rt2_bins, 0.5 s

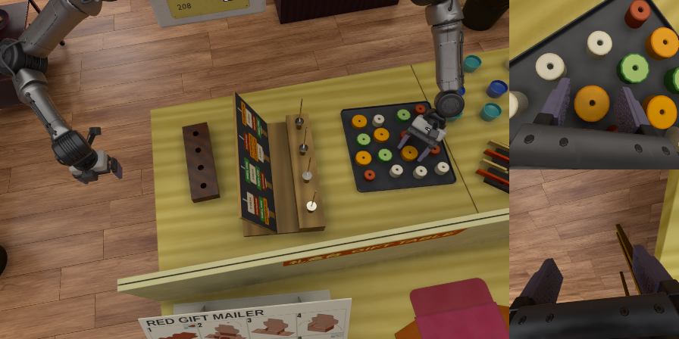R 377 -414 88, 0 0 -100, 0 100 0, 94. L 440 547 40, 43 -51 -74, -77 -64 0, 60. Base. Camera 877 36 1047, -41 1 -91, 15 99 -5

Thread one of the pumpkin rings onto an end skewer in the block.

0 128 128 128 128 128 128 0 128 128 121 128 128 128 118 128 128 128
